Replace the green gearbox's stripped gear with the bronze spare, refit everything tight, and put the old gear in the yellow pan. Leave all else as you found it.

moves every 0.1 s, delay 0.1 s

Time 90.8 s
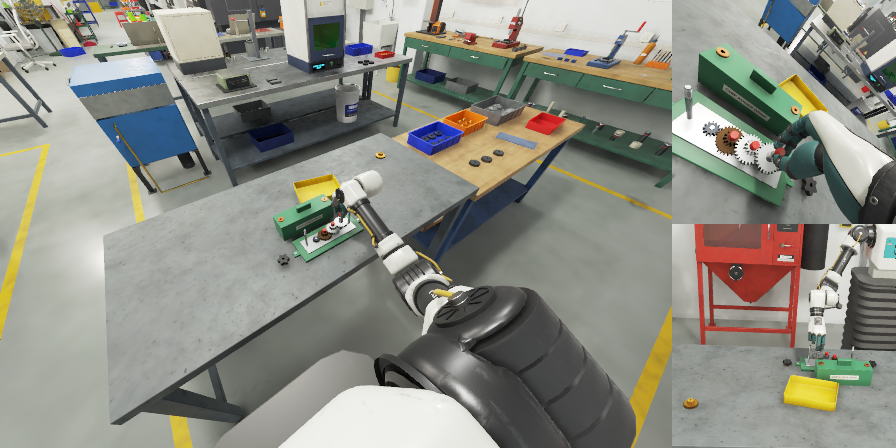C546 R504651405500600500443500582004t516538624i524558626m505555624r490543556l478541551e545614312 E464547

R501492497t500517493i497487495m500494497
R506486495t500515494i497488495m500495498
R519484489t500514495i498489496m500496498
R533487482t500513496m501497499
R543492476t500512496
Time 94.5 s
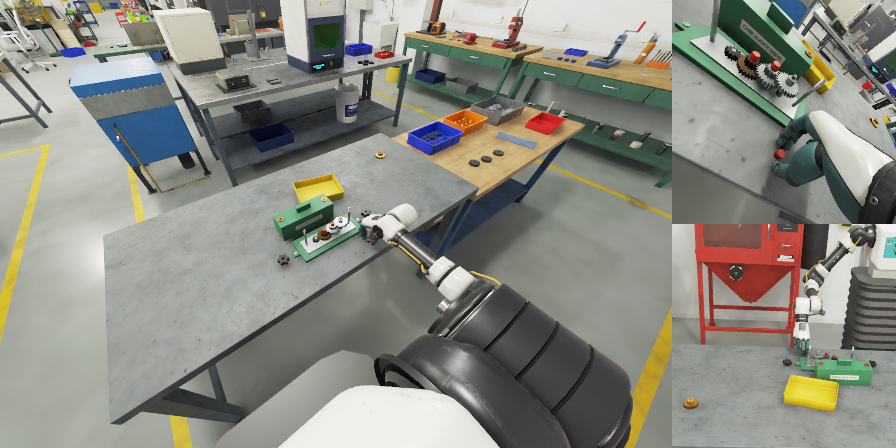C546 R530670391500600500442500582024t515527624i524566626m507566626r490541563l478540557e573612297 E464547

Rr500500502
Rr500500502l501500502
Rr500500502
R499495499t500497500i500503500m500502500
R499488499r500499501l500499501
R499477499
R499465499
R498456500
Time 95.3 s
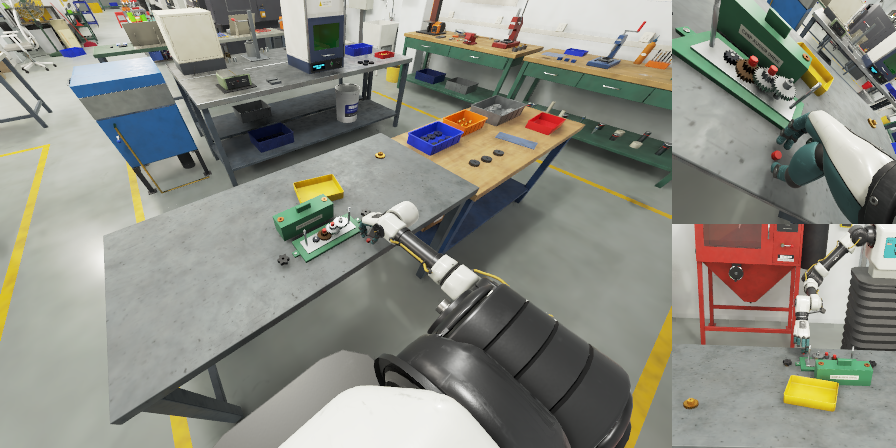C546 R530664391500600500443500582029t515525624i524569626m507568626r490540566l478539560e578608299 E464547

R496452501
R487456506
R474466513
R462479519
R455490523
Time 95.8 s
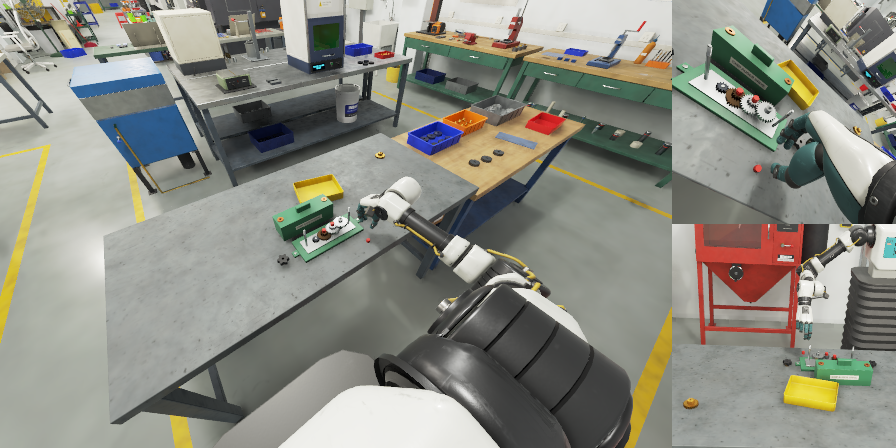C546 R524645395500600500443500582029t515524624i524569626m507568626r490540566l478539560e573606306 E464547

R454501524500500500500
R457511522
R468519515
R481524507
R493523502
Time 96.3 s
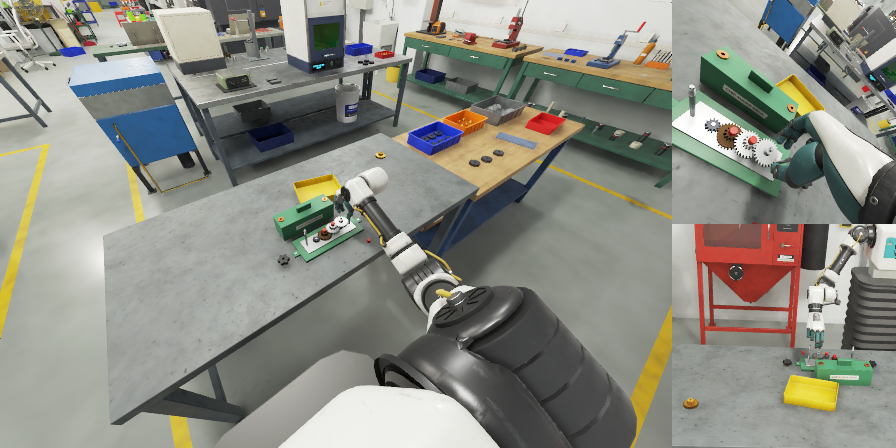C547 R505650405500600500443500582029t515524624i524569626m507568626r490540566l478539560e546614311 E464547

R499518500
R500510499
R500504498
hold
hold
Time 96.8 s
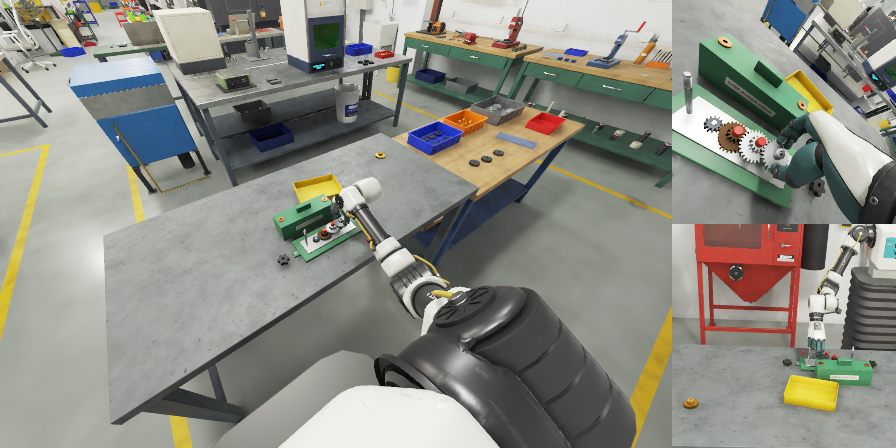C546 R504657405500600500443500582029t515524624i524569626m507568626r490540566l478539560e543615310 E464547

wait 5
Rt500506500i500494500m500494500
hold
Rt500506500i500493500m500494500
Rt500505500i500493500m500494500
Rt500505500i500493500m500494500
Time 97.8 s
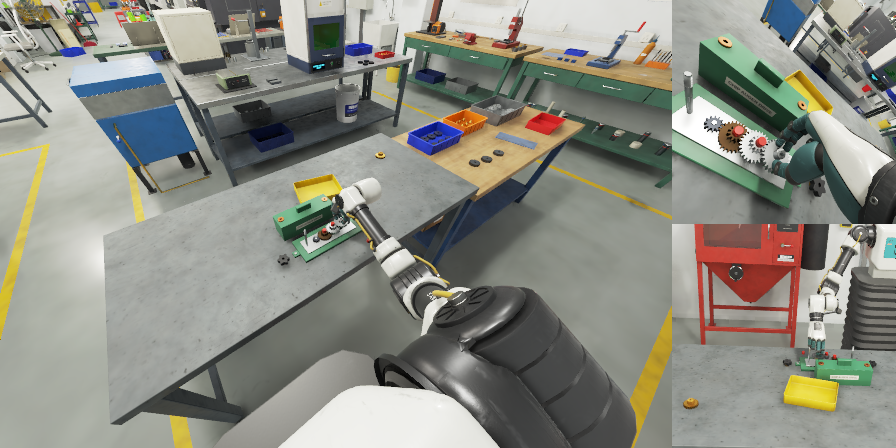C546 R504657405500600500443500582017t515530625i524563626m507562626r490540566l478539560e543615310 E464547

Rt500505500i500493500m500494500
Rt500501499i500497499m500498499
Rt500505498i499496498m500497498
Rt501510496i499495497m499496497r500500497l501501498
Rt501513496i499494497m499495497l501501497
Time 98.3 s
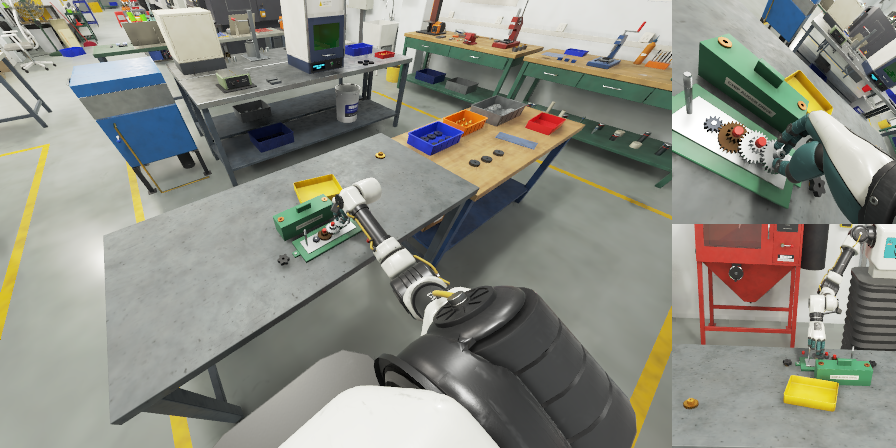C546 R504657405500600500443500582011t515532624i524558626m507558625r490540566l478539560e543615310 E464547

Ri499494498r500500497
Rr500500497l501501497
Rr500500497
Rl500500498
Rr500501497l500500498
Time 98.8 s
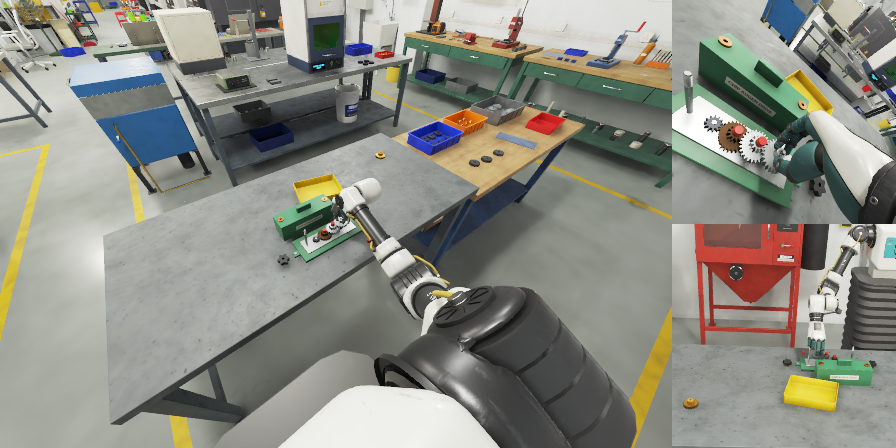C546 R504657405500600500443500582009t515534624i524558625m506557625r490540561l479540555e543615310 E464547

R500496499
R500492499m500496499r500501497l500501498
R500487499
R500482498
R500480498i498493498r500501498l500501498
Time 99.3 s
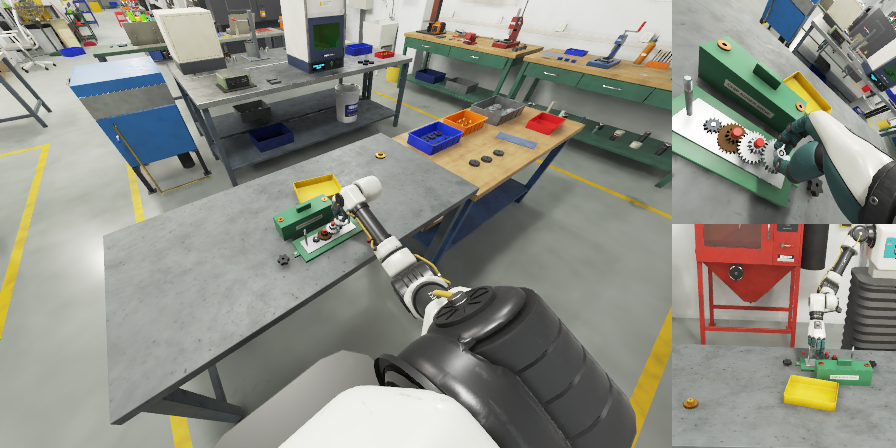C546 R504653405500600500443500582009t515534624i525558626m506558625r490541557l478541552e544615311 E464547

R500479498
R501478497
R508476488
R516477477
R525484465
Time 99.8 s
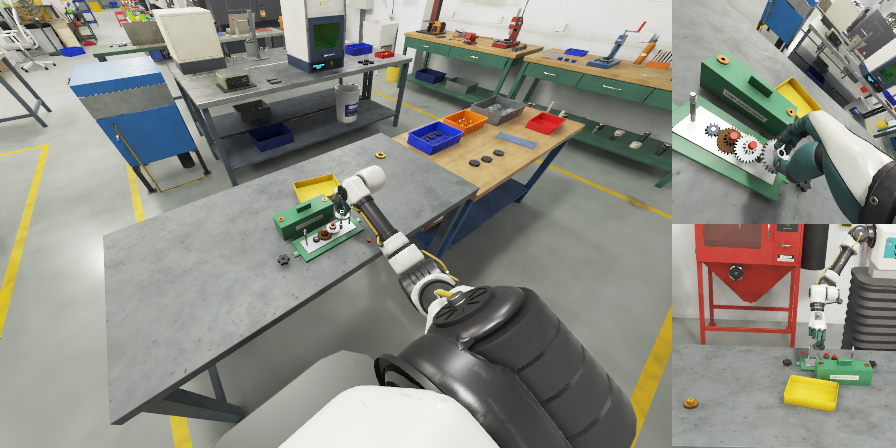C547 R507643401500600501443500582009t515534624i524558626m506558625r490542556l478542551e553613310 E464547

R530493459
R529506458
R524517463
R515531475
R507542487499500500500
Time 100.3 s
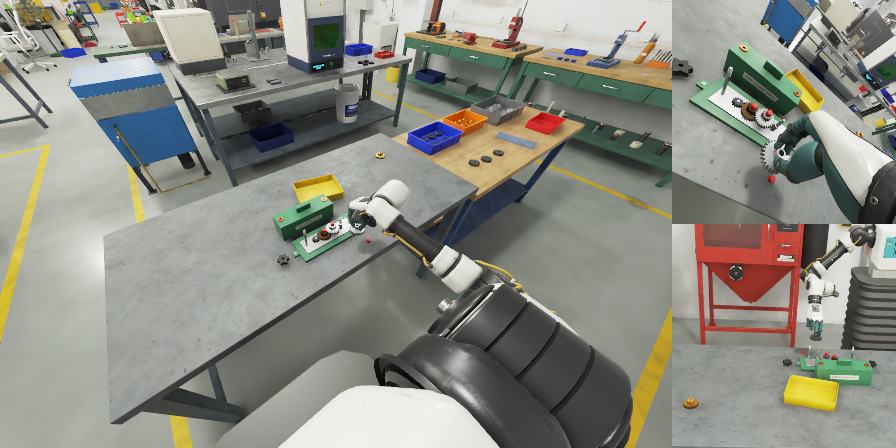C546 R519648384500600501443499582009t515534624i524558626m506558625r490542556l478542551e578607298 E464547

R501547495
R499544498
R499531500
R500518500
R500506499
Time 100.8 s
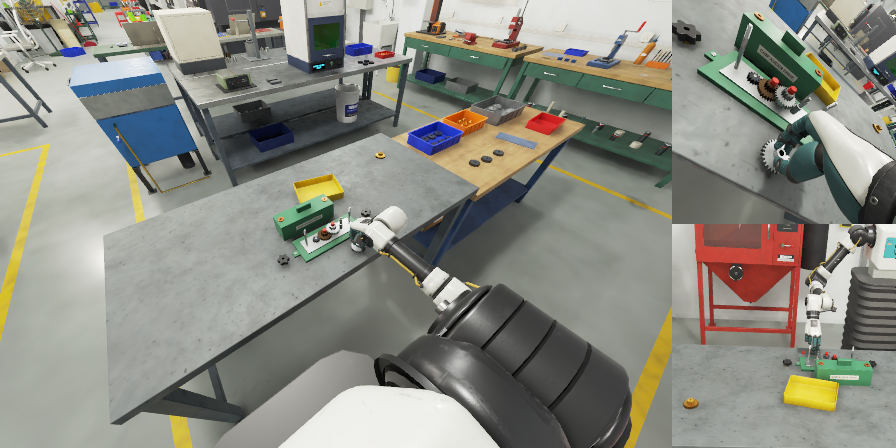C546 R520667383500600500443500582009t515534624i524558626m506558625r490542556l478542551e571616292 E464547

Rt502510497i498492497m500495498r500501500
hold
hold
hold
hold
R499499500
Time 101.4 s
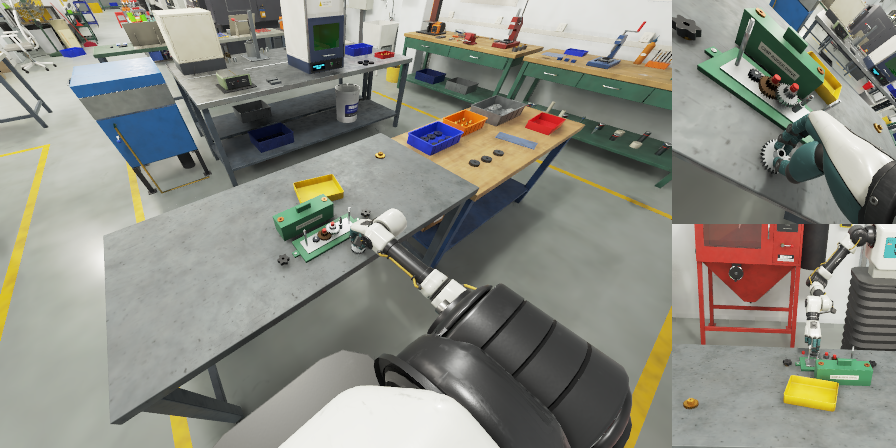C546 R520668383500600500443500582009t515534624i524557626m506557625r490543556l478542551e571616292 E464547

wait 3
R499499500t501506499i499497499m500498499
Rt500501500i500499500m500499500
Rt500498500i500502500m500502500
Rt500496500i500504500m500505500
Rt500492500i501511500m500511500r500499502l500499501
Rt500492500i500511500m500511500r500497503l501497503
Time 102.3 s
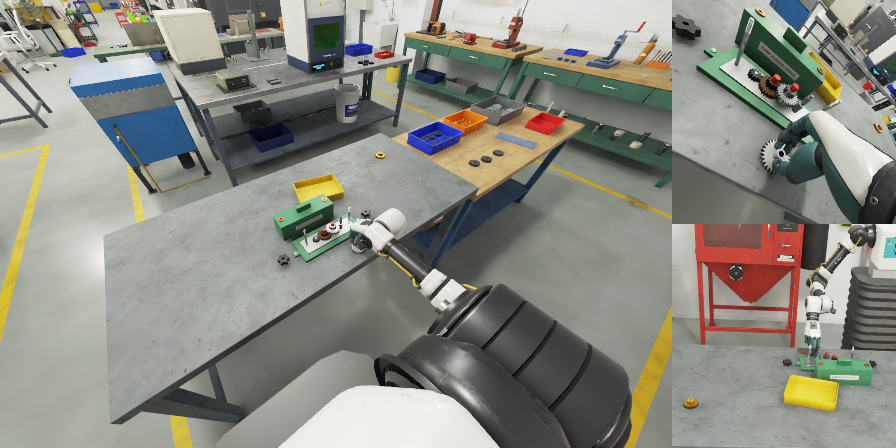C546 R520668383500600500443500582015t515530624i524560626m506560625r490543556l478542551e570616292 E464547

Rt500497500i500507500m500507500r500498506l500499504
Ri499501500m500502500r500499504l501499503
Rr500500503l501500506
Rr500501504
hold
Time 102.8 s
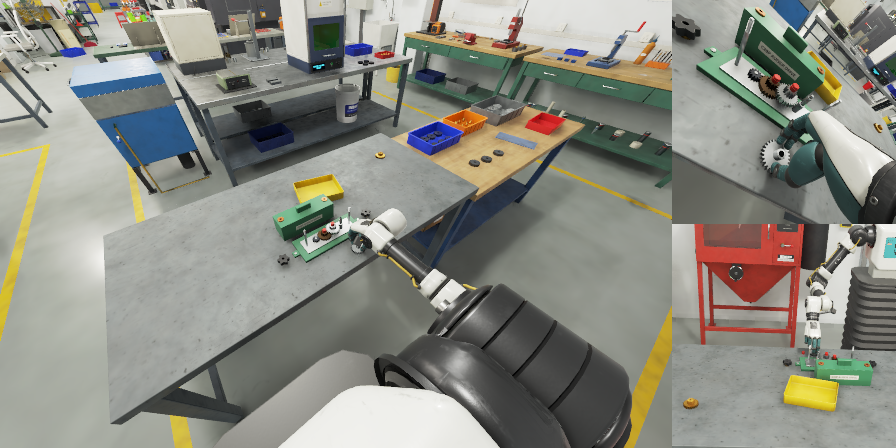C546 R520668383500600500443500582028t515525624i524568626m506568625r490540562l479539557e570616292 E464547

Rr500500502
Rr500499502
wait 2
R499492499
R499485500
R497474501
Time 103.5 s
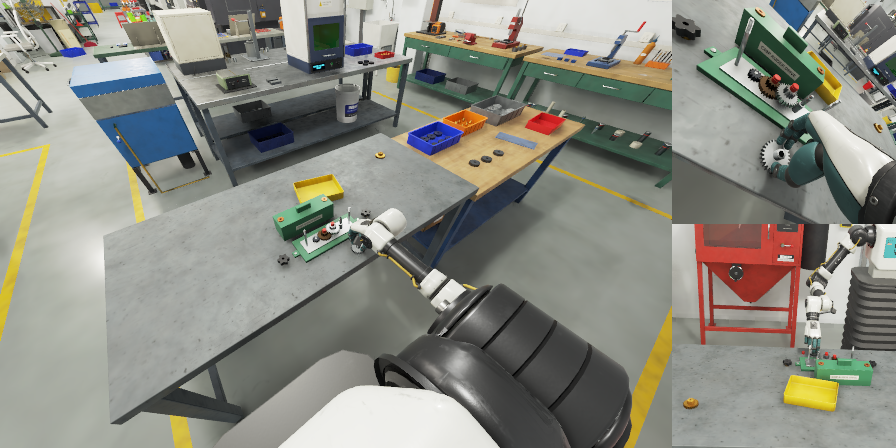C546 R520666383500600500443500582028t515526624i523568626m506568625r490540566l479540559e571615293 E464547

R494467503
R485466509
R475470517
R465478523
R460486527
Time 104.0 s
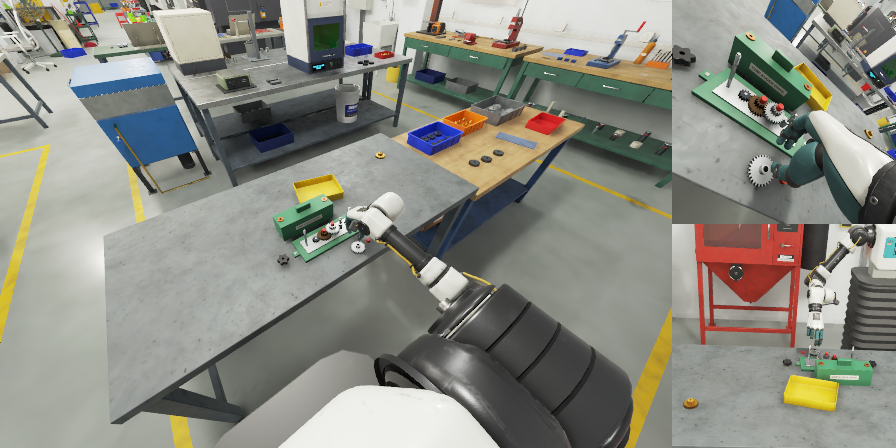C546 R513652388500600500443500582028t515526624i523568626m506568625r490540566l479540559e563616301 E464547

R459493527
R462498524
R473506516
R485511508
R495513502
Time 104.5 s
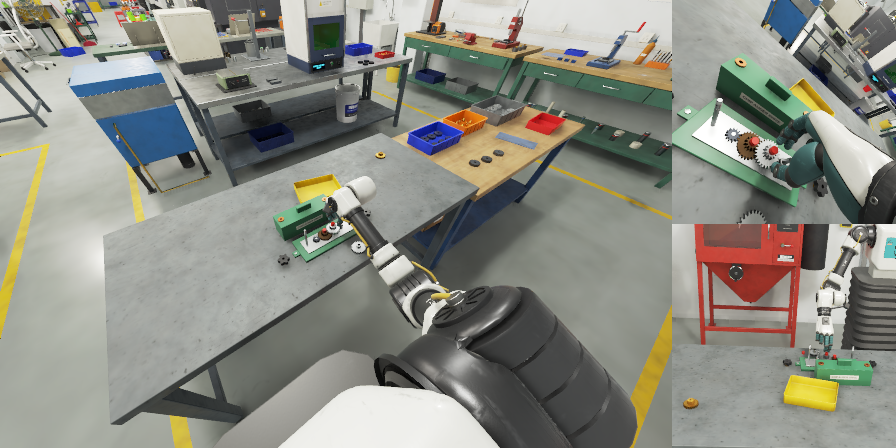C546 R497652399500600499443501582028t515526624i523568626m506568625r490540566l479540559e540618307 E464547

R499510500
R500506499
hold
hold
hold
